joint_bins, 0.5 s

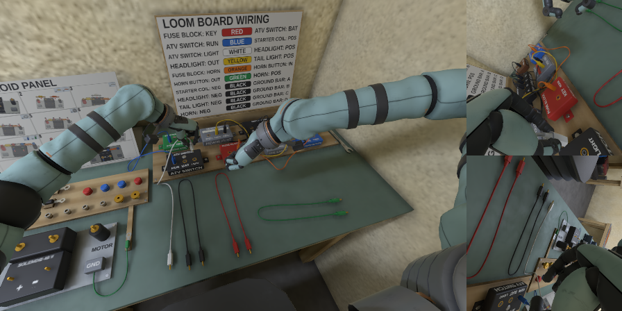R joints 95 78 -97 126 111 -25 -85, 445 -125 167, 71 27 -65, -54 80 -27, 12, tips 14 22 90, 14 57 91, 6 37 62. L joints 73 27 -50 72 104 -77 -10, 560 -22 129, 7 -1 -100, -17 98 -3, 1, tips 13 -29 104, 13 -48 105, 6 -38 54. Torso joints 278. Base. Head -16 43. Camera 120 -24 544, 64 -20 -74, -27 -96 2

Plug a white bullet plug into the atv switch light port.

128 128 128 128 128 128 128 39 128 128 128 128 128 128 128 128 128 121 118 125 115 114 139 113 0 128 128 128 128 128 128 128 128 128 128 128 128 128 128 128
